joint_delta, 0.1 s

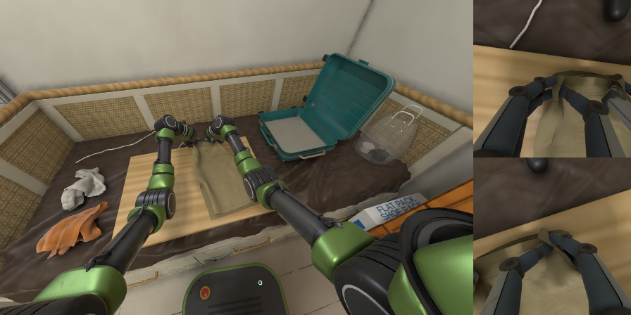R joints -16 52 47 32 -64 97, 826 21 74, 44 -4 -90, -10 -100 0, 0, tips 0 -7 143, 12 3 147, -12 15 143. L joints 0 46 64 39 -82 96, 805 149 94, 36 1 -93, 16 -99 5, 0, tips 0 14 145, 12 -1 146, -12 -3 146. Torso joints 238. Base. Head -8 48. Camera 113 -10 719, 66 -9 -75, -14 -99 0

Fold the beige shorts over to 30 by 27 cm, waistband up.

R499480564490470512500t500510496i500486494m500506502 L499493524496494505500t500470483i500523486m500521488 B500500500 E500500
